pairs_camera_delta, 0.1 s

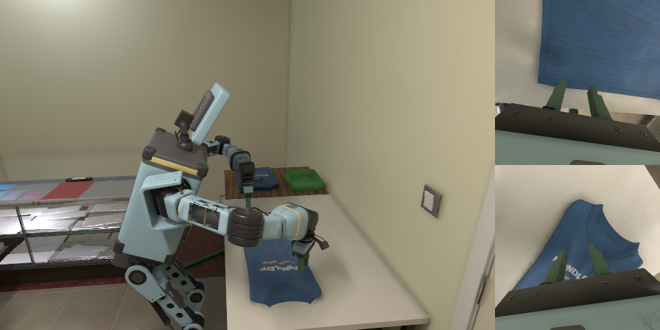R 213 388 1205, 1 94 34, -53 30 -79, 41. L 4 221 1667, 4 98 20, 10 20 -97, 41. Base. Camera 875, -1 -94 -34

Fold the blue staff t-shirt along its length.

R: position x=+0 y=+0 z=+0 | L: position x=+7 y=+4 z=-10 rotation rx=+0.0 ry=+1.5 rz=+0.5 | base forward=-1 left=+2 turn_left=+1.1
